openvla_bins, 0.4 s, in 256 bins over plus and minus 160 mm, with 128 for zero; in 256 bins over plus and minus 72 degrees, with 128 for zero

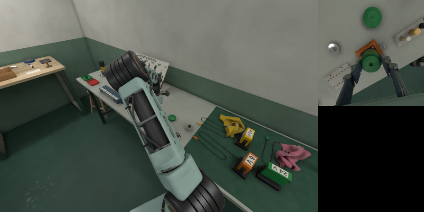R -25 60 863, 0 74 67, 50 58 -65, 57. Base. Camera 691, 0 -75 -66

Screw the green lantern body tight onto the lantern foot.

129 128 128 129 190 183 94 128 128 128
